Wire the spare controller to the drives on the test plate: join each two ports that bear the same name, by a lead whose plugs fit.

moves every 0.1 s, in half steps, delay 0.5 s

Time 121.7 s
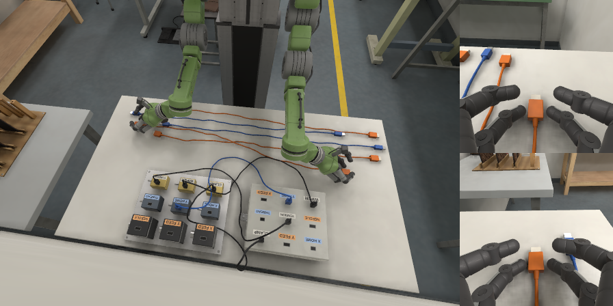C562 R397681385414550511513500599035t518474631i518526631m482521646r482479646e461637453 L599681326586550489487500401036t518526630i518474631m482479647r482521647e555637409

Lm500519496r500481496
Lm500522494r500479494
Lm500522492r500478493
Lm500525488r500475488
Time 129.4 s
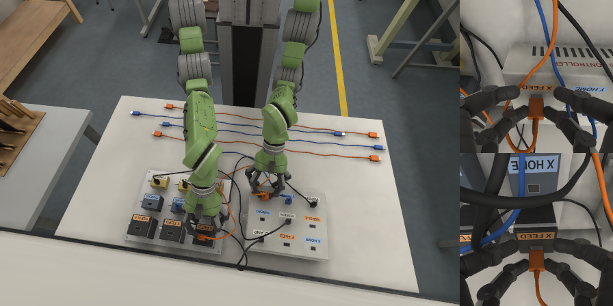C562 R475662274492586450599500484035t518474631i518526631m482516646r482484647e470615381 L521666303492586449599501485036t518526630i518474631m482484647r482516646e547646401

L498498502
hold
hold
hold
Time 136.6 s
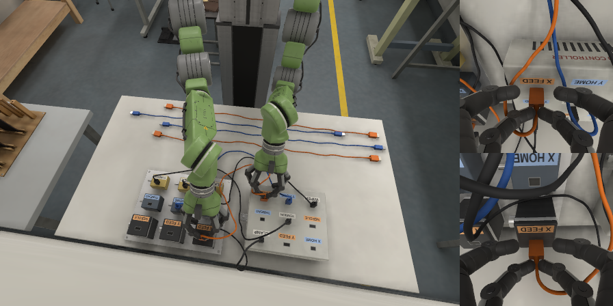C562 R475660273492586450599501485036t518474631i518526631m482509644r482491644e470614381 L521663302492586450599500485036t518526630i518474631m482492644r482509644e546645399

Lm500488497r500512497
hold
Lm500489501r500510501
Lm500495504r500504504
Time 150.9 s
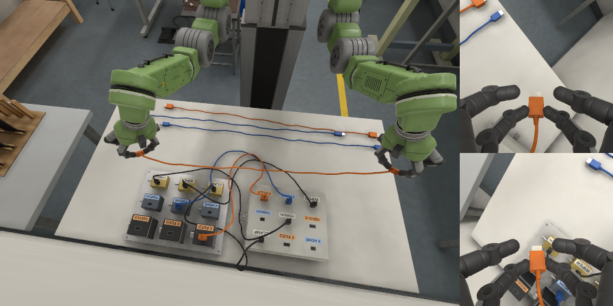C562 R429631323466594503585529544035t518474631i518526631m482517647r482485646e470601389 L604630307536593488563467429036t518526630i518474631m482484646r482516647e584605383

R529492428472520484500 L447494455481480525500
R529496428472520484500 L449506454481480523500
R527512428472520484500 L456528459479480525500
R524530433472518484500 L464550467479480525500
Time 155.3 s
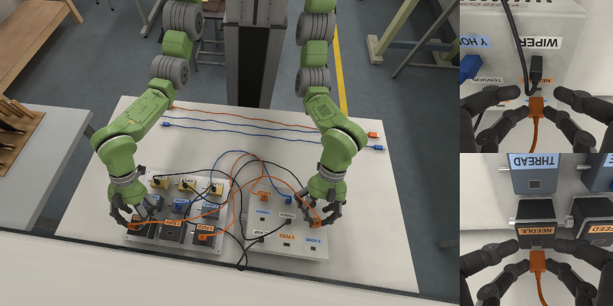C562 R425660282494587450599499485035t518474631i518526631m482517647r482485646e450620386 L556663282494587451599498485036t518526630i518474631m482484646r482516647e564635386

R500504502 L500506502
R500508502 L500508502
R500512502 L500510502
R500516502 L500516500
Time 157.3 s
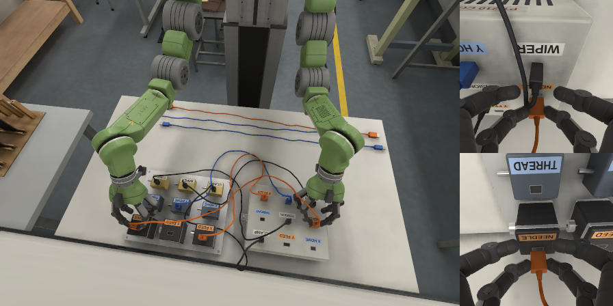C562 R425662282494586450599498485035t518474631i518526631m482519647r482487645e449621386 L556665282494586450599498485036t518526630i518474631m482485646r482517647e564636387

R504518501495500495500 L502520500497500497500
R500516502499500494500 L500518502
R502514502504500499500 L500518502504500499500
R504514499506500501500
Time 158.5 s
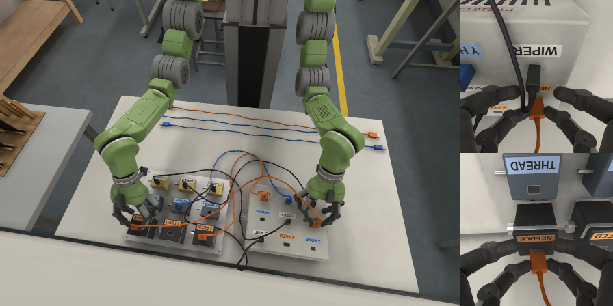C562 R426663281494586450599498485036t518474631i518526631m482519647r482487645e450620386 L557666282493586449599499484036t518526630i518474631m482485645r482517647e564636387

R502498502 Lm500486499r500509500
Lm500486498r500511499
Lm500495500r500503500
Lm500503502r500497500
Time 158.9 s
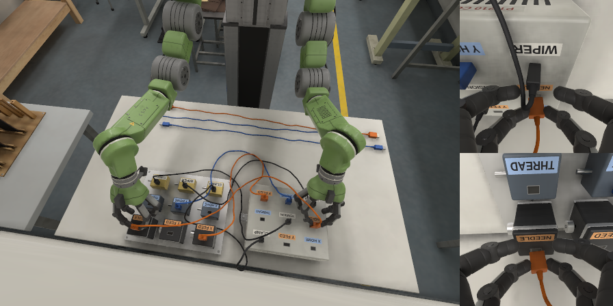C562 R426663281494587450599498485035t518474631i518526631m482519647r482487645e450621386 L557665282493586450599499484036t518526630i518474631m482485645r482517647e564636387

Lm500507502
hold
Lr500498500
hold
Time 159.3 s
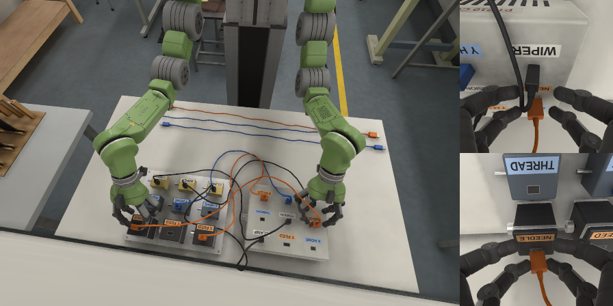C562 R426663281494587451599498485035t518474631i518526631m482519647r482487645e450621386 L557666282493587450599498484036t518526630i518474631m482472644r482526646e564636387

hold
hold
Rm500502500r500500499
Rm500504500r500485499
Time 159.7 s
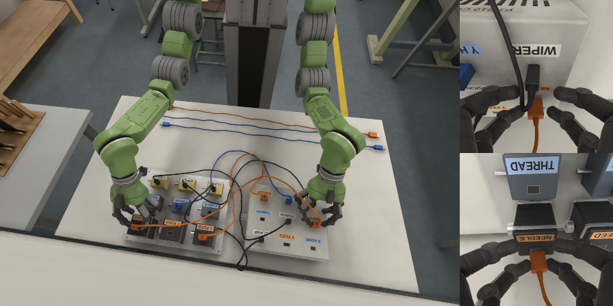C562 R426663281494587451599498485035t518474631i518526631m482519647r482487645e450621386 L557666282493587450599498484035t518526631i518474631m482478646r482522647e564636387

Rm500505500r500487498
Rm500503500r500486498
Rm500500499r500497501 Lm500500501
Rm500498500r500503503
Rm500498500r500506503
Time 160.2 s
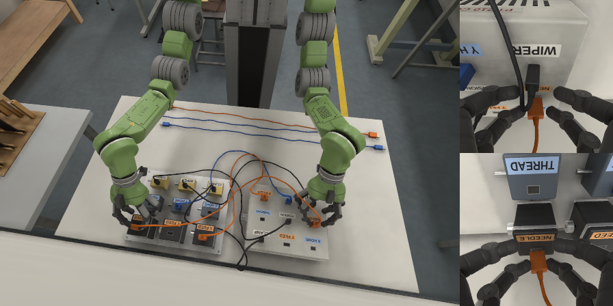C562 R426663281494587451599498485035t518474631i518526631m482519647r482486645e450621386 L557666282493587450599498484036t518526630i518474631m482478646r482521646e564636387

Rr500506502
hold
hold
hold
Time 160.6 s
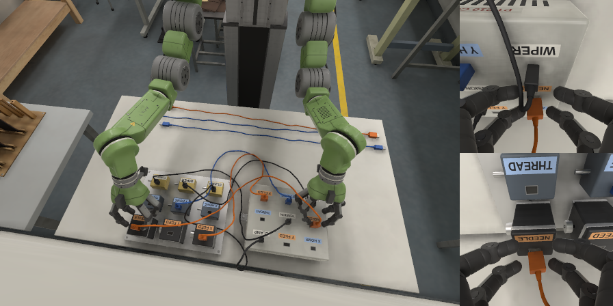C562 R426663281494587451599498485036t518474631i518526631m482523647r482472644e450621386 L557666282493587450599498484036t518526630i518474631m482478647r482521646e564636387

hold
R499498504
hold
hold
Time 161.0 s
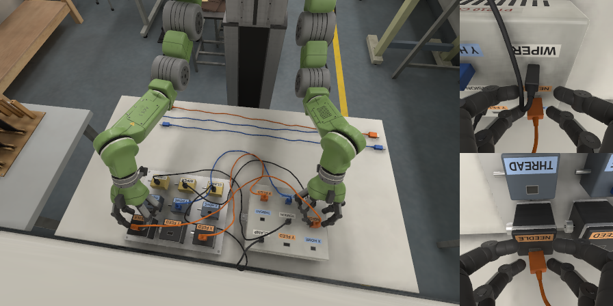C562 R426663281494587451599498485035t518474631i518526631m482521647r482478647e450621386 L557666282493587450599498484036t518526631i518474631m482478647r482521646e564636387

hold
R500490502499500506500 L498492500501498504500
R502482500500500510500 L498484498501498506500
R505476497501500512500 L500480498501500506500
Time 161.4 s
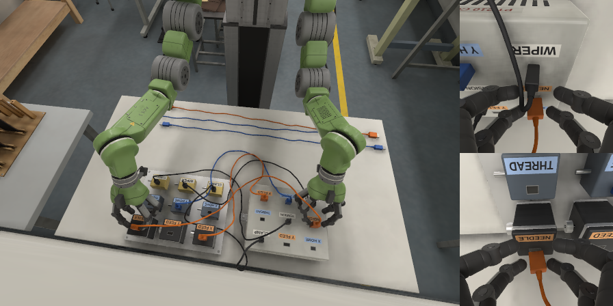C562 R426663281494587451599498485035t518474631i518526631m482521647r482479647e450621386 L557666282493587450599498484036t518526630i518474631m482478647r482521646e564636387

R505476497501500514500 L502480498501500506500
R504482499503500512500 L502484500501500506500
R504490501 L502488500
R500494502500500502500 L500494502500500502500
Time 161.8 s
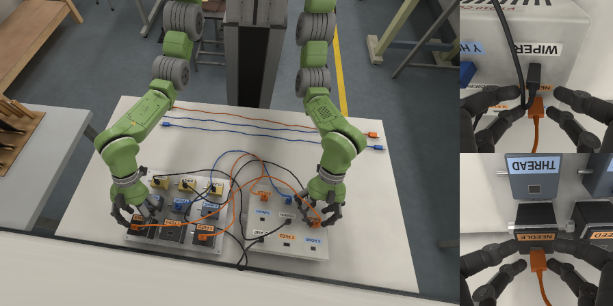C562 R426662281492586450599501485035t518474631i518526631m482521647r482479647e450621386 L557665282492587451599500485036t518526630i518474631m482478647r482521646e564635387

R501498504
hold
hold
Lm500509500r500490500
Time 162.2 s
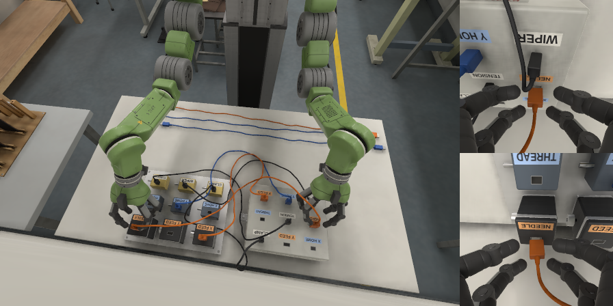C562 R426658280485586452598509485035t518474631i518526631m482521647r482479647e453619385 L557661281489587452599504485036t518526630i518474631m482478647r482521646e565633385

Lm500522494r500479494
Lm500521493r500480494
L500498502
Lm500517491r500484492
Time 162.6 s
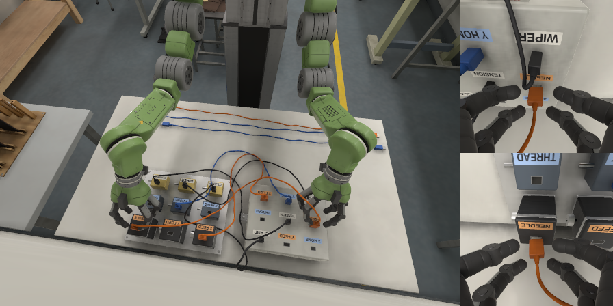C562 R426658281484586452598510485035t518474631i518526631m482521647r482479647e453619385 L557661281488587452599505485036t518526630i518474631m482478647r482521646e565633384

Lm500520489r500481490
hold
Lm500519490r500482491
hold
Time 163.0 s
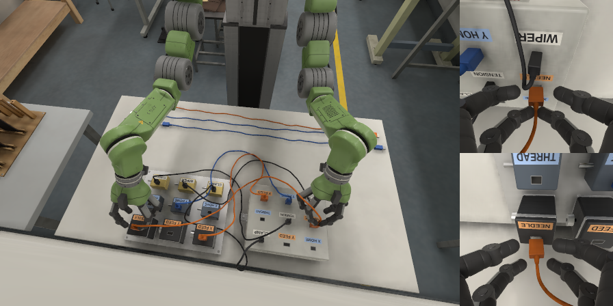C562 R427658280484586452598510485035t518474631i518526631m482521647r482479647e453619385 L557661281488587452599505485036t518526630i518474631m482491645r482508644e565633384

hold
Rm500481496r500520495
Rm500478494r500521494
Rm500482494r500518494
Rm500486493r500513494
Rm500481490r500519491
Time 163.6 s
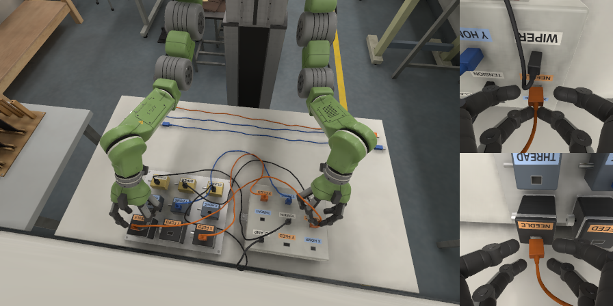C562 R427658280484586452598510485035t518474631i518526631m482521647r482479647e453619385 L557661281488587452599505485036t518526630i518474631m482491644r482508644e565633384

hold
hold
hold
hold
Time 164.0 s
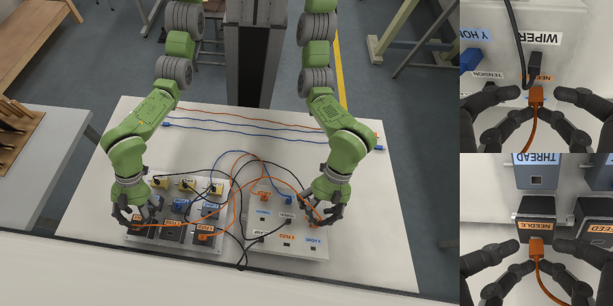C562 R427658280484586452598510485035t518474631i518526631m482509645r482491644e453619385 L557661281488587452599505485036t518526630i518474631m482491644r482508644e565633384

R497498503499500494500 L500498502497500497500
R493502504497500488500 L498502502497500495500
R493510504497500488500 L497512503499500494500
R495520505500500490500 L497522503
R497528505 L498530502502500498500
R498536502 L500536502
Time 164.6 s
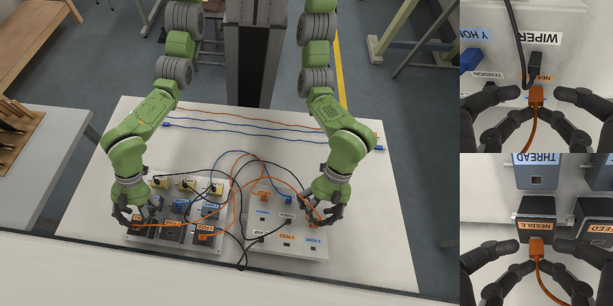C562 R427658280485586452599509485036t518474631i518526631m482509645r482492644e453619385 L557661281489587452599505485036t518526630i518474631m482491644r482508644e565633385

R502542500503500497500 L500544500504500499500
R502546500 L500550500
R502544500
R502536502
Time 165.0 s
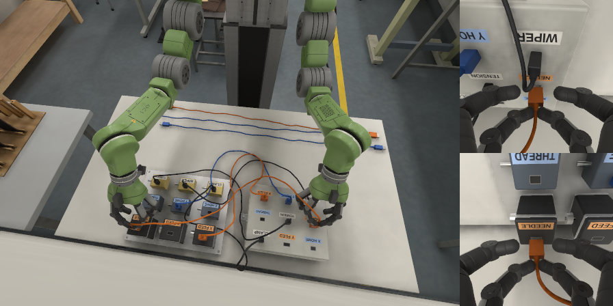C562 R425658281491586450599501485036t518474631i518526631m482509644r482492644e450619385 L556662281492586449599501485036t518526630i518474631m482491644r482508644e564634385

R502526502 L500532500
R502516502 L500520502
R502506502 L501510504
R503498503 L501500504
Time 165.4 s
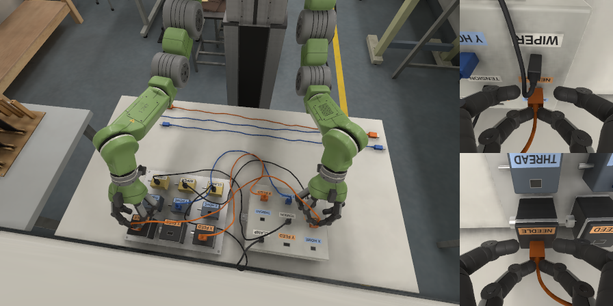C562 R425660281492585448599500485036t518474631i518526631m482510644r482492643e450619385 L556663281492585447599500485036t518526630i518474631m482491643r482507643e564635386

R503496503 L501500504
hold
hold
R501500504
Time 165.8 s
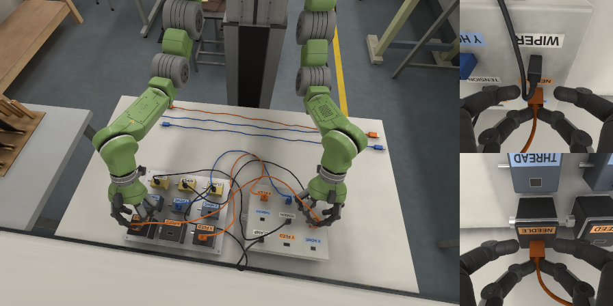C562 R425660281492586449599500485036t518474631i518526631m482510644r482492643e450619385 L556664281492585449599500485036t518526630i518474631m482491643r482507643e564635386

hold
Lm500486499r500516501
Lm500488497r500514499
Lm500488497
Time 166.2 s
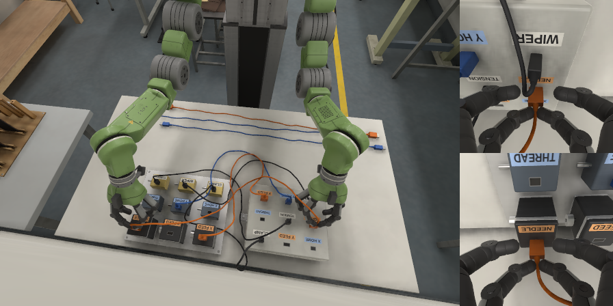C562 R425660281493587450599500485036t518474631i518526631m482510644r482492644e450619385 L556663281492586450599500485036t518526630i518474631m482491644r482508643e564634385

Lm500493501r500512501
Lm500499504r500502503
Lm500502504r500497503
Lm500504503r500494502
hold
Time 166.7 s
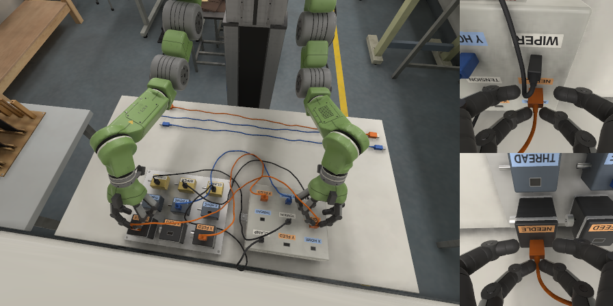C562 R425660281493587451599500485035t518474631i518526631m482510644r482492644e450619385 L556664281492587451599500485036t518526630i518474631m482482642r482518643e564634385

Lm500502501
hold
hold
hold
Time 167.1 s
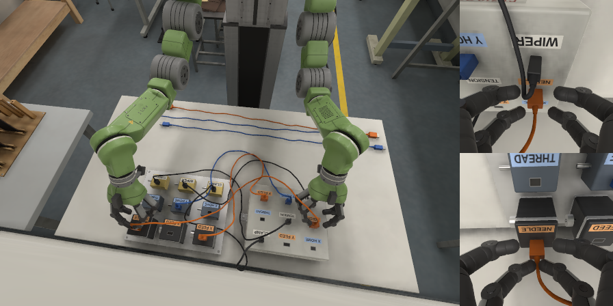C562 R425660281493587451599500485035t518474631i518526631m482510644r482492644e450619385 L557664281492587451599500485036t518526630i518474631m482480645r482521646e564634385

Rm500500499r500499499
Rm500514499r500487498
Rm500512497r500488497
Rm500514499r500486499
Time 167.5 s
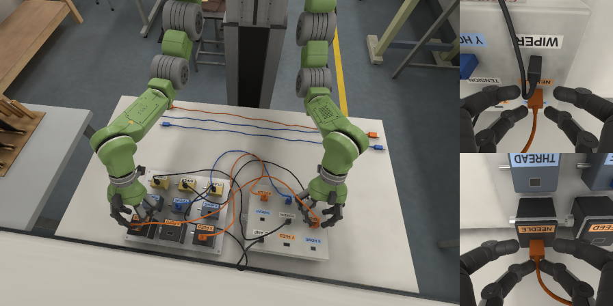C562 R425660281493587451599500485035t518474631i518526631m482510644r482492644e450619385 L556664281492587451599500485035t518526631i518474631m482482646r482518646e564634385

Rm500503502r500496503
Rm500498504r500501504
Rm500495503r500504504
hold
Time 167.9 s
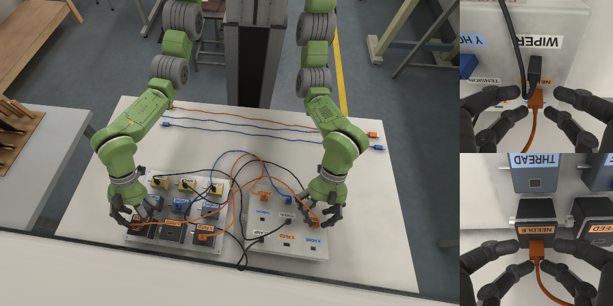C562 R425660281493587451599500485035t518474631i518526631m482515644r482486642e450619385 L556664281492587451599500485036t518526631i518474631m482482646r482518646e564634385

hold
hold
R503480514 L503480512
R503462524500498502500 L505462523502502498500
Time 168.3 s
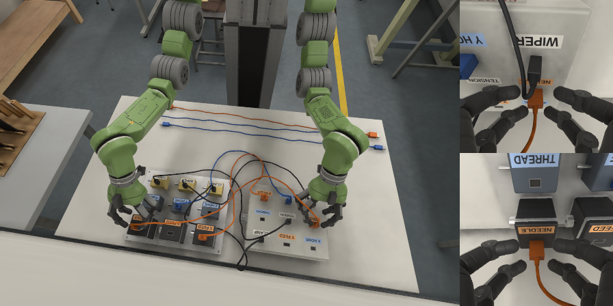C562 R425660281493587451599500485036t518474631i518526631m482521646r482480646e450619385 L556664281492587451599500485036t518526630i518474631m482482646r482518646e564634385

R500448537508494506500 L511448530506508490500
R496444546515488511500 L516446535512514483500
R493446551522482515500 L523446536516518480500
R490456554526478517500 L527450537517520478500
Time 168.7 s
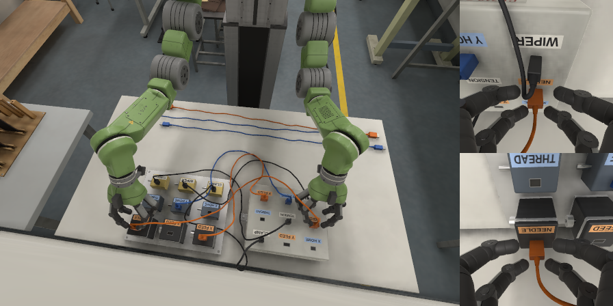C562 R425660281493587451599500485036t518474631i518526631m482519646r482482646e450619385 L556663281492587451599500485036t518526630i518474631m482482646r482518646e564634385

R487464558527478519500 L533458538519522475500
R484476563527478519500 L538464539519522473500
R482488566527478519500 L542474542519522475500
R480498566527478519500 L545482543521522475500
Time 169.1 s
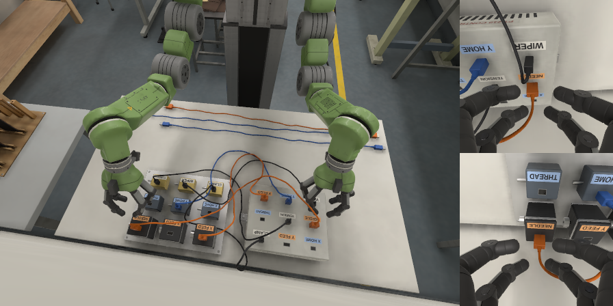C562 R425648291490590458599509494036t518474631i518526631m482519646r482482646e450618387 L560652289497590457597492476036t518526630i518474631m482482646r482518646e564630384

R480508564527480519500 L548492540521522475500
R479512562527480519500 L550500538519522473500
R479516560527478519500 L549510536519520473500
R481518560527478519500 L547512534519520475500
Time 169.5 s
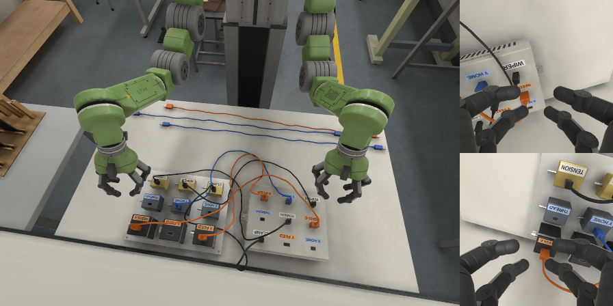C562 R421643302484594471597520510036t518474631i518526631m482518646r482482646e450616387 L567645296507594467590480461036t518526630i518474631m482482646r482518646e564625383

R483522561527478519500 L545514535519522475500
R485520561527478519500 L543516535519522475500
R487520560527478519500 L541518536517520474500
R489520560527480519500 L541520536517520474500
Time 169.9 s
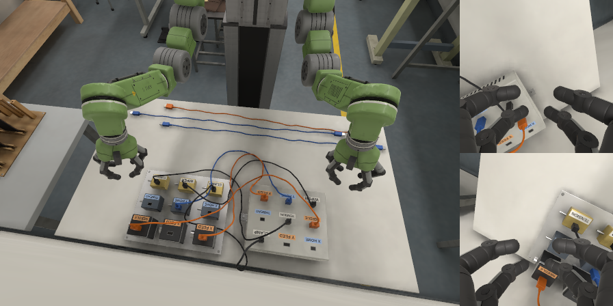C562 R416645317473595487590530532036t518474631i518526631m482518646r482482646e452618393 L579644305522595480576470442036t518526630i518474631m482482646r482518646e566621387

R489520562527480519500 L539520538517522476500
R491516561525480519500 L538520539519522475500
R493516561525478519500 L538518539519520475500
R495516561525478519500 L536518541517520476500
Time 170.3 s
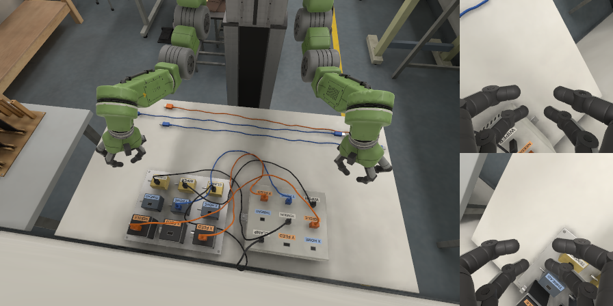C562 R413649328463593497580533550036t518474631i518526631m482518646r482482646e454620398 L587647312534593487562467428036t518526630i518474631m482482646r482518646e566621390

R496514563525480519500 L533518544517522476500
R498514562527480519500 L531518544517522474500
R498514562526480517500 L529516545517520474500
R500516562524480517500 L529518547519520475500
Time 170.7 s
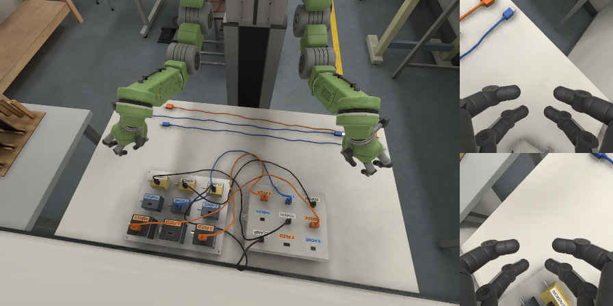C562 R410653343448585508564532570036t518474631i518526631m482518646r482482646e458626409 L597652321551586493541469414036t518526630i518474631m482482646r482518646e566625398

R500518562525480519500 L527518547519520475500
R502520561525480519500 L525520548517520476500
R502520561525480519500 L523522548517522476500
R502524561525480519500 L523526548517522476500
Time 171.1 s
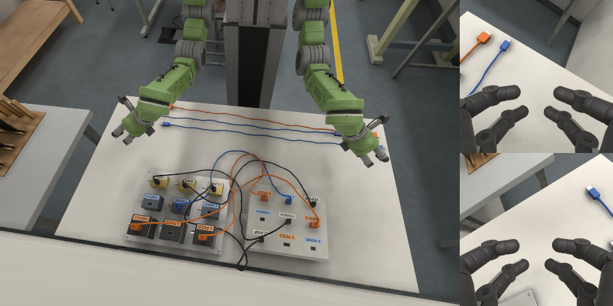C562 R409656354437577513550526583036t518474631i518526631m482518646r482482646e462629417 L604655329563577493523473406036t518526630i518474631m482482646r482518646e565629406

R502530561525480519500 L521532547517520474500
R501536559524480517500 L518536545517520476500
R498542556517486511500 L518542543512514483500
R497544550510492506500 L520546541508508488500
